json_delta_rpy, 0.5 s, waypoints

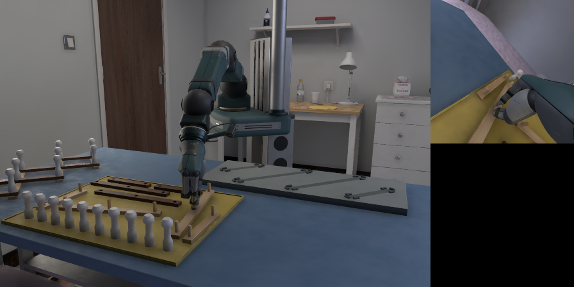R 364 711 816, 0 0 -100, 41 91 0, 0, tips 15 37 124, 16 56 126, 6 44 72. Base. Camera 504 1481 1127, -23 -95 -22, -97 24 -1

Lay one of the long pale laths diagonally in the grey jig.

{"arm": {"position": {"x": -0.1, "y": -0.3, "z": 26.1}, "rotation": {"roll": 0.0, "pitch": -0.1, "yaw": -0.1}, "thumb": {"thumb_x": 0.5, "thumb_y": 3.8, "thumb_z": -1.2}, "index": {"index_x": 0.3, "index_y": -3.1, "index_z": -1.6}, "middle": {"middle_x": 0.0, "middle_y": 0.0, "middle_z": -2.3}}, "base": {"forward": -0.3, "left": 0.0, "turn_left": 0.0}}
